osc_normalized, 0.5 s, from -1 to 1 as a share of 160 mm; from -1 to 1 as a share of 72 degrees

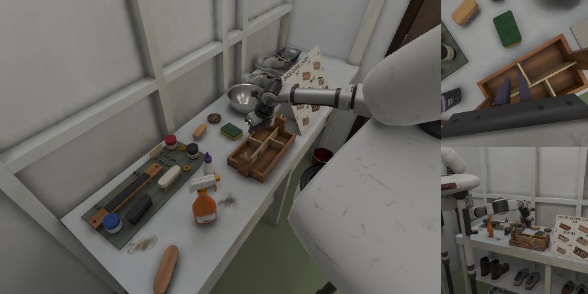R 666 -272 132, 33 -4 -94, -12 -99 0, 16. Base. Camera 182 338 795, 53 -47 -70, -68 -73 -3

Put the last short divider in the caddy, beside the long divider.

[0.461, 0.550, 0.002, -0.008, -0.024, -0.269, 0.56, 0.000, 0.000, 0.000]
